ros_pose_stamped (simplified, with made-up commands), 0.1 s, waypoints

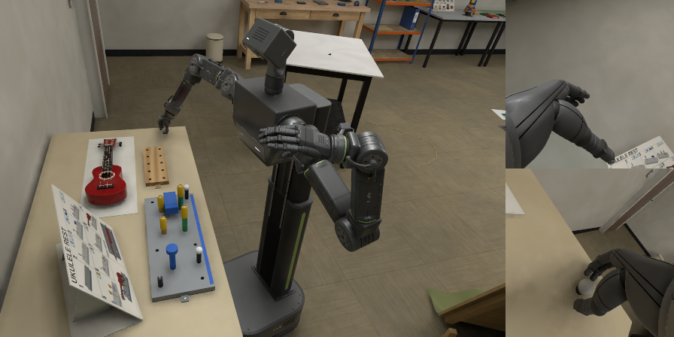R 191 -743 841, 1 1 -100, 13 -99 -1, 39, tips 12 13 105, 20 65 105, 6 65 105, -9 34 56, -18 33 50. L 312 380 1431, 56 -63 -53, -66 4 -75, 81, tips 13 10 103, 18 -89 104, 3 -90 105, -11 -90 102, -24 -88 86. Base. Camera 732 907 1844, -46 -67 -58, -85 51 9
right_pose: {position: {x: 0.1911, y: -0.7435, z: 0.8407}, orientation: {x: -0.998, y: -0.063, z: -0.003, w: 0.004}}
right_gripper: {position: 0.0392}
right_thumb: {thumb_x: 0.0125, thumb_y: 0.0132, thumb_z: 0.1046}
right_index: {index_x: 0.0203, index_y: 0.0650, index_z: 0.1053}
right_middle: {middle_x: 0.0055, middle_y: 0.0649, middle_z: 0.1051}
right_ring: {ring_x: -0.0089, ring_y: 0.0339, ring_z: 0.0556}
right_little: {little_x: -0.0182, little_y: 0.0328, little_z: 0.0505}
left_pose: {position: {x: 0.3115, y: 0.3803, z: 1.4315}, orientation: {x: -0.500, y: 0.719, z: -0.480, w: 0.056}}
left_gripper: {position: 0.0806}
left_thumb: {thumb_x: 0.0126, thumb_y: 0.0104, thumb_z: 0.1033}
left_index: {index_x: 0.0177, index_y: -0.0890, index_z: 0.1043}
left_middle: {middle_x: 0.0034, middle_y: -0.0895, middle_z: 0.1052}
left_ring: {ring_x: -0.0105, ring_y: -0.0901, ring_z: 0.1021}
left_little: {little_x: -0.0237, little_y: -0.0879, little_z: 0.0857}
base: {forward: 0.0000, left: 0.0000, turn_left: 0.000}

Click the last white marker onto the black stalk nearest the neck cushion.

right_pose: {position: {x: 0.1908, y: -0.7436, z: 0.8360}, orientation: {x: -0.998, y: -0.063, z: -0.003, w: 0.002}}
right_gripper: {position: 0.0393}
right_thumb: {thumb_x: 0.0126, thumb_y: 0.0131, thumb_z: 0.1046}
right_middle: {middle_x: 0.0055, middle_y: 0.0659, middle_z: 0.1051}
right_ring: {ring_x: -0.0080, ring_y: 0.0338, ring_z: 0.0548}
right_little: {little_x: -0.0179, little_y: 0.0330, little_z: 0.0509}
left_pose: {position: {x: 0.3111, y: 0.3807, z: 1.4314}, orientation: {x: -0.500, y: 0.720, z: -0.478, w: 0.053}}
base: {forward: 0.0011, left: 0.0002, turn_left: 0.000}
